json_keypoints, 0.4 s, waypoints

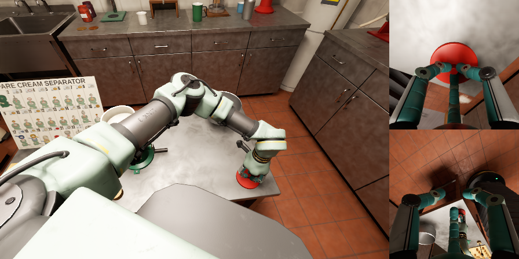R 501 -402 1069, 0 0 -100, -89 45 0, 37, tips 0 -27 147, 23 13 146, -23 13 146. L 439 -60 790, 0 0 -100, 100 -3 0, 10, tips 0 13 146, 11 -7 146, -11 -6 146. Base. Head 24 50. Camera 97 28 1411, 58 26 -77, 40 -92 0
{"right": {"points": [500.4, -402.5, 1189.4, 526.2, -415.0, 1069.5, 475.2, -389.3, 1069.4], "thumb": [0.0, -26.7, 146.8], "index": [22.8, 13.3, 146.3], "middle": [-23.1, 13.2, 146.2]}, "left": {"points": [438.5, -59.8, 909.7, 453.3, -60.0, 789.7, 423.8, -59.2, 789.7], "thumb": [0.0, 12.6, 145.9], "index": [11.4, -6.6, 146.3], "middle": [-11.0, -6.0, 146.1]}, "base": [0.0, 0.0, 0.000], "head": [0.413, 0.874]}

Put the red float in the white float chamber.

{"right": {"points": [500.4, -402.2, 1189.5, 526.3, -414.9, 1069.6, 475.0, -389.0, 1069.5], "thumb": [0.0, -27.5, 146.7], "index": [23.1, 13.6, 146.4], "middle": [-23.3, 13.1, 146.1]}, "left": {"points": [417.8, 47.5, 1027.8, 427.9, 47.5, 907.8, 407.9, 48.1, 907.8], "thumb": [0.0, -0.6, 138.4], "index": [-6.7, 3.8, 133.9], "middle": [7.8, 3.9, 134.2]}, "base": [-0.1, 0.0, 0.001]}
